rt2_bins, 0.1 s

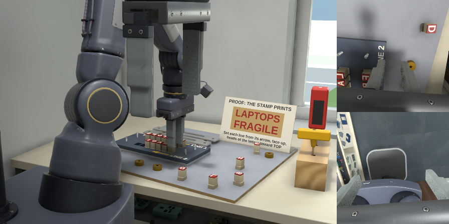R 364 -99 338, 0 0 -100, 0 -100 0, 110. L 105 493 80, 0 1 -100, -15 -99 -1, 27. Base. Camera 553 -505 427, -41 88 -24, 90 43 1

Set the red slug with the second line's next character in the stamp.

0 128 128 128 128 128 128 0 147 116 127 128 127 129 193 128 128 128
